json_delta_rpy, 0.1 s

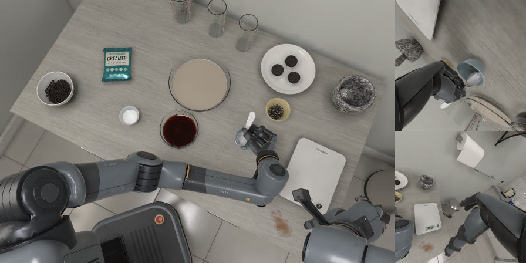R 619 3 406, 0 0 -100, 100 0 0, 96, tips 17 -13 122, 29 106 123, 6 107 125, -18 107 121. L 584 286 85, -32 88 -34, -82 -7 57, 0, tips 17 -40 123, 24 -56 124, 6 -54 123, -14 -43 57. Camera 364 108 1053, 6 23 -97, 95 -32 -1

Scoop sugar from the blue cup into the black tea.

{"left": {"position": {"x": 1.8, "y": -0.4, "z": 0.4}, "rotation": {"roll": -0.4, "pitch": 2.5, "yaw": -1.0}}}
